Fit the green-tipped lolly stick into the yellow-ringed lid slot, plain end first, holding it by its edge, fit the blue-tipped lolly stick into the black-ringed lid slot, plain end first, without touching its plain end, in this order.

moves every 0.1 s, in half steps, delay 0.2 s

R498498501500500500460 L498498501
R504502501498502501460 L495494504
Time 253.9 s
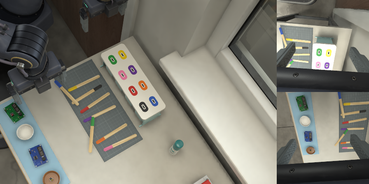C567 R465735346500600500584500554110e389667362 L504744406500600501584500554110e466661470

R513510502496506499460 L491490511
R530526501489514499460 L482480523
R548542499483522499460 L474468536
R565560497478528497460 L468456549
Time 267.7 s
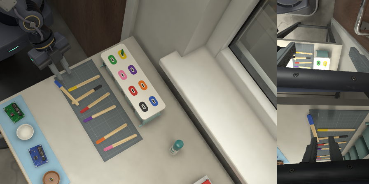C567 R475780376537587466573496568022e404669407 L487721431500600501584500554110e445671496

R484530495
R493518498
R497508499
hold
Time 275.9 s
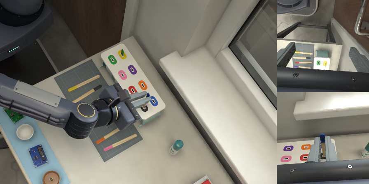C567 R536749350574548547554500416009e419703343 L487721431500600501584500554110e445671496

R498546501
R498554501
R496554501
R496552501
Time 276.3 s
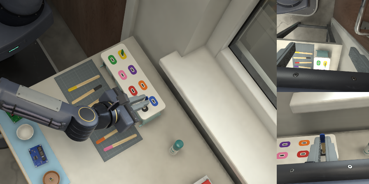C567 R536757350574548547554500416009e419706342 L487721431500600501584500554110e445671496

R496542501
R498526501
R498514501
hold
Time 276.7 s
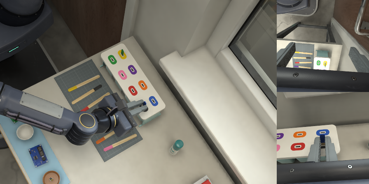C567 R536767350574548547554500416009e420712340 L487721431500600501584500554110e445671496

hold
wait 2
R498498501500500500531
hold
hold
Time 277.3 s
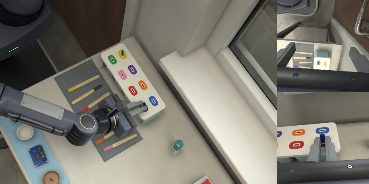C567 R536768350574548547554500416009e421713340 L487721431500600501584500554110e445671496

hold
R496498501
hold
R494494500
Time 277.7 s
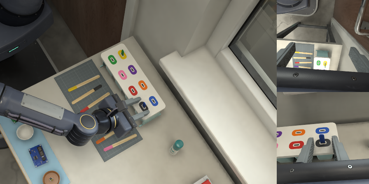C567 R536768350574548547554500416040e421713340 L487721431500600501584500554110e445671496

R490488495
R482474489
R473458484
R464440481
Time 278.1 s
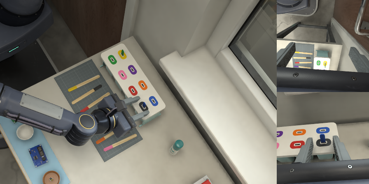C567 R535767349574548547554500416040e419711339 L487721431500600501584500554110e445671496

R459424478
R461418477
R463420479
R471438484e471472495
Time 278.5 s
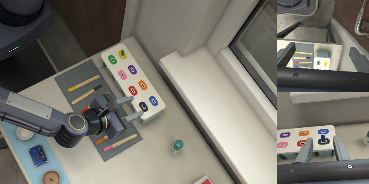C567 R528754345574548547553500415040e411700338 L487721431500600501584500554110e445671496

R480456490e480482496
R489474493
hold
hold
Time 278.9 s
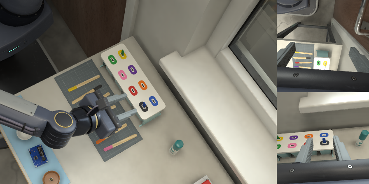C567 R523743342574548547553500415040e407696338 L487721431500600501584500554110e445671496

hold
R496498501
hold
hold
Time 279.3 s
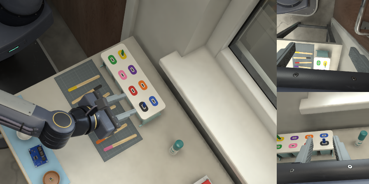C567 R523742342574548547554500416040e407696338 L487721431500600501584500554110e445671496

hold
hold
hold
hold
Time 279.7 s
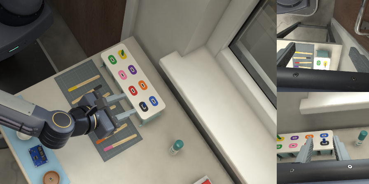C567 R523742342574548547554500416040e407695338 L487721431500600501584500554110e445671496

hold
hold
hold
hold
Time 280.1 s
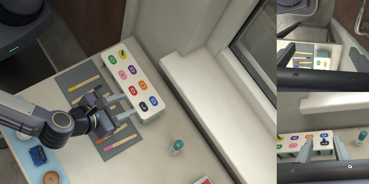C567 R523742342574548547554500416040e407695338 L487721431500600501584500554110e445671496

done
